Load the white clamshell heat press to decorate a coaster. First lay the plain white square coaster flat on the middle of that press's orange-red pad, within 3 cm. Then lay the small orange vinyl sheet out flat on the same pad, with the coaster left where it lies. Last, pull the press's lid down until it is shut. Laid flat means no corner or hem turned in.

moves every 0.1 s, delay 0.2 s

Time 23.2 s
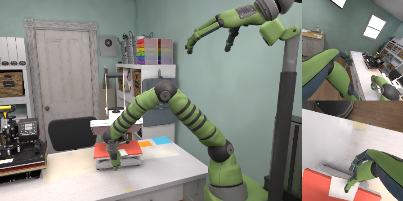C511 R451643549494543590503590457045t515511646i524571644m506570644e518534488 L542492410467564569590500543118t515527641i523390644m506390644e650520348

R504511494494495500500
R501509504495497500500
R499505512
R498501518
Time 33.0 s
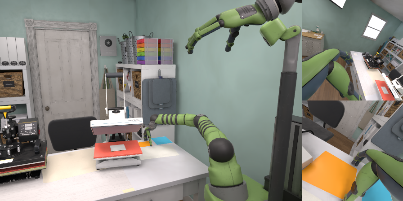C511 R493667676499600502465498594110t515478643i523603644m506603643e582602597 L543492410467564569590500543118t515527641i523390644m506390644e650520348

Ri500482500
Ri500487500m500486500
Rt500501501i500497501m500499501
Rt500499500i500501501m500498501
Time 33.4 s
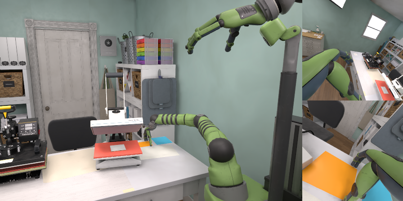C511 R493667676499600502465498594098t515478643i523593644m506591643e582602597 L542492410467564569590500543118t515527641i523390644m506390644e650520348

Rt500497499i500502501
Rt501496497m500497500
hold
Rt501501499m500494499
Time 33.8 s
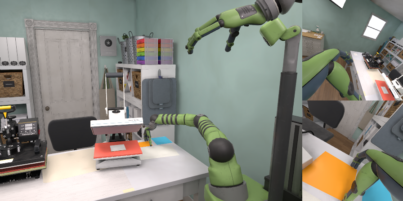C511 R493667676499600502465497594099t515476642i523591644m506589644e582602597 L542492410467564569590500543118t515527641i523390644m506390644e650520348

Rm500493500
Rm500492500
Rm500495500
hold
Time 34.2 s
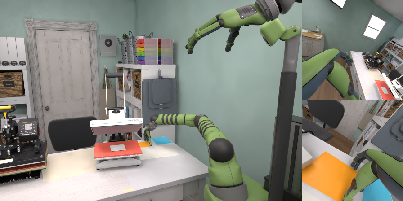C511 R493667676498600503465497594097t516475640i523591644m506583643e583602597 L543492410467564569590500543118t515527641i523390644m506390644e650520348

hold
Rt502515503i500498499m500492500
Ri500483499
Rt502516503
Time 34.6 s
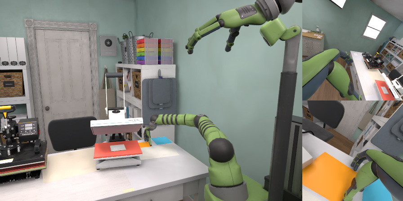C511 R493667676498600503465497594093t516477640i523591644m506579643e583602597 L542492410467564569590500543118t515527641i523390644m506390644e650520348

Ri500486500m500494501
Ri500492500m500497501
Rt501509502i500492499
Rt501505501i499491498
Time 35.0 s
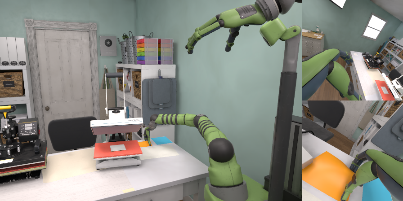C511 R493667676499600501465498594069t518489643i524575644m506572644e582602597 L542492410467564569590500543118t515527641i523390644m506390644e650520348

Rt500503501i499490498
Rt500504501i499492499m501500500
Rt501506501i500495499
Rt501505501m501499500
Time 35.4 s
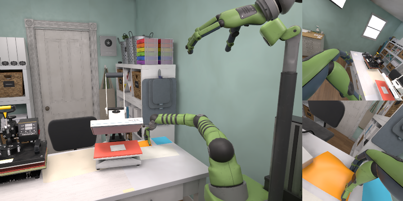C511 R493667676499600501465499594063t518491643i523566642m506572643e582602597 L542492410467564569590500543118t515527641i523390644m506390644e650520348

Rt501506502
Rt501507502m500499501
Rm499499502
R501504499t496505501i500524502m499516500
R501503499t496499500i499535501m499524500
R502502500t496494502i498540498m499527500
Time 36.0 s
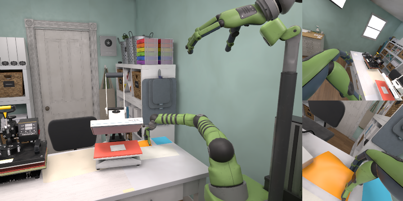C511 R493667675500600501465499594064t517493644i523571643m506573644e582602597 L543492410467564569590500543118t515527641i523390644m506390644e650520348

R502501501t497485498i498535495m500530497
Rt497482495i500511499m500518498
Rt499488494i501494502m501503500
R501499499t501497497i502488503m501493502
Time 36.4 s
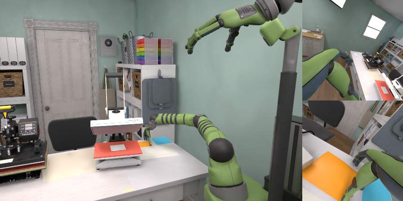C511 R493667675500600500465500594118t513479642i522616640m505611642e582602597 L542492410467564569590500543118t515527641i523390644m506390644e650520348

R501498499t502502501i501492501m501491502
R500498498t502504504i500497501m500492502
R500497499m500494501
R498497499m500495501
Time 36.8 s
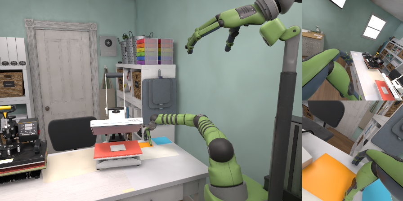C511 R493667676499600501465498594111t515477641i523603643m506604644e582602597 L542492410467564569590500543118t515527641i523390644m506390644e650520348

R495498499t500501500e495503500
R492498499t500501499m500499500e492504500
R489498499t500501500m500502500e489505500
R488498499
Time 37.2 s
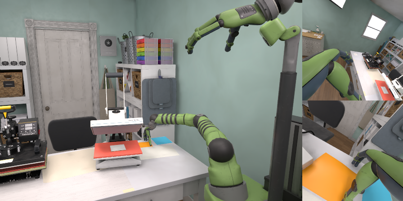C511 R491667675499600501465499594108t515478643i523603644m506599644e581602597 L542492410467564569590500543118t515527641i523390644m506390644e650520348

R488499499m500503500
R490500499m500502499
R495501499
R497501499
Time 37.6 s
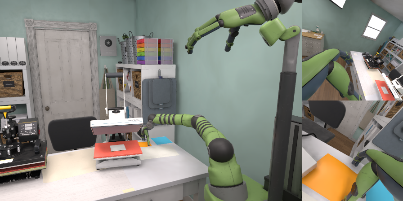C511 R488667675499600501465499594109t515479643i523603644m506602644e578603597 L542492410467564569590500543118t515527641i523390644m506390644e650520348

R499502499
R500502499
hold
Rt501501501
hold
